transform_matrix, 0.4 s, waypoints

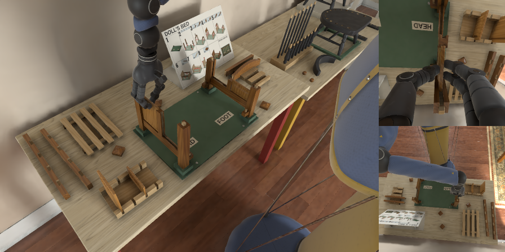R 734 -48 1002, 4 8 -100, 37 92 8, 3, tips 0 -14 176, 15 11 178, -15 11 178. Base. Camera 317 528 1694, 26 -59 -77, -91 -42 2
matrix: -0.928 0.371 0.037 0.734 0.373 0.925 0.076 -0.048 -0.006 0.084 -0.996 1.002; gripper: 0.003; thumb: 0.000 -0.014 0.176; index: 0.015 0.011 0.178; middle: -0.015 0.011 0.178
base: 0.000 0.000 0.000

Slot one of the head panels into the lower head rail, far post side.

matrix: -0.928 0.371 0.037 0.734 0.373 0.925 0.077 -0.048 -0.005 0.085 -0.996 1.001; gripper: 0.015; thumb: 0.000 -0.021 0.176; index: 0.015 0.017 0.178; middle: -0.015 0.018 0.178
